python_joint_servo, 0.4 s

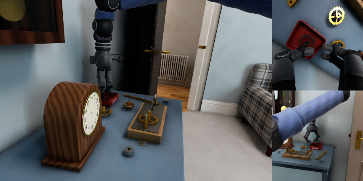R joints 113 26 -120 93 -69 19 21, 833 -140 64, 0 0 -100, -70 71 0, 19, tips 0 -22 159, 15 20 160, -15 20 160. Torso joints 540. Base. Camera 443 401 299, 38 -87 -32, -91 -42 7
arm.servo_j([1.975, 0.451, -2.101, 1.629, -1.203, 0.332, 0.370])
arm.gripper.move(0.019)
arm.move_thumb(0.000, -0.022, 0.159)
arm.move_index(0.015, 0.020, 0.160)
arm.move_middle(-0.015, 0.020, 0.160)
torso.move(0.540)
base.move(0.000, 0.000, 0.000)

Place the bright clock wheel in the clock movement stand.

arm.servo_j([2.018, 0.396, -2.143, 1.708, -1.129, 0.343, -0.209])
arm.move_index(0.015, 0.021, 0.160)
torso.move(0.541)
